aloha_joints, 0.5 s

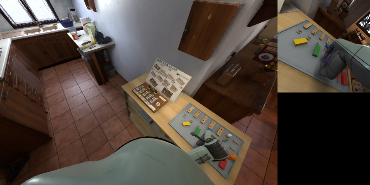R joints 54 3 122 12 -90 -16, 408 -343 885, 1 0 -100, 83 -56 0, 11, tips 23 34 128, 24 77 130, 8 52 89, -13 48 79. Torso joints 637. Base. Camera 103 24 1614, 62 21 -76, 32 -95 0
[0.938, 0.057, 2.132, 0.210, -1.570, -0.274, 0.10, 0.023, 0.034, 0.128, 0.024, 0.077, 0.130, 0.008, 0.052, 0.089, -0.013, 0.048, 0.079, 0.637, 0.000, 0.000, 0.000]

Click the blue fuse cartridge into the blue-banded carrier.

[1.164, 0.136, 1.972, 0.323, -1.542, -0.475, 0.10, 0.023, 0.034, 0.128, 0.023, 0.078, 0.130, 0.008, 0.053, 0.090, -0.013, 0.048, 0.080, 0.637, 0.000, 0.000, 0.000]
